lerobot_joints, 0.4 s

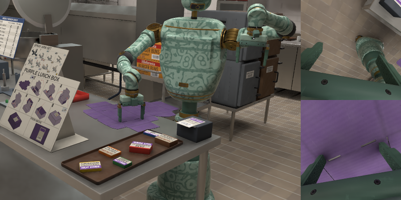R joints 66 15 -72 59 94 -101 -158, 555 -129 914, 0 1 -100, -76 65 0, 110. L joints 133 67 -112 97 153 -128 75, 423 404 1243, 0 0 -100, 0 -100 0, 110. Torso joints 416. Base. Camera 2042 631 1498, -88 -39 -28, -42 91 4
{"right_j1.pos": 66.5, "right_j2.pos": 15.3, "right_j3.pos": -72.3, "right_j4.pos": 58.9, "right_j5.pos": 94.0, "right_j6.pos": -101.3, "right_j7.pos": -157.5, "right_grip.pos": 100, "left_j1.pos": 132.8, "left_j2.pos": 66.5, "left_j3.pos": -112.0, "left_j4.pos": 97.1, "left_j5.pos": 152.6, "left_j6.pos": -128.3, "left_j7.pos": 75.4, "left_grip.pos": 100, "t1.pos": 416.3, "forward.pos": 0.0, "left.pos": 0.0, "turn_left.pos": 0.0}

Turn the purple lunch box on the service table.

{"right_j1.pos": 66.5, "right_j2.pos": 16.4, "right_j3.pos": -71.6, "right_j4.pos": 56.7, "right_j5.pos": 93.8, "right_j6.pos": -100.2, "right_j7.pos": -152.7, "right_grip.pos": 100, "left_j1.pos": 132.7, "left_j2.pos": 66.2, "left_j3.pos": -112.0, "left_j4.pos": 96.9, "left_j5.pos": 152.6, "left_j6.pos": -128.3, "left_j7.pos": 75.4, "left_grip.pos": 100, "t1.pos": 416.0, "forward.pos": 0.2, "left.pos": 0.0, "turn_left.pos": 0.0}
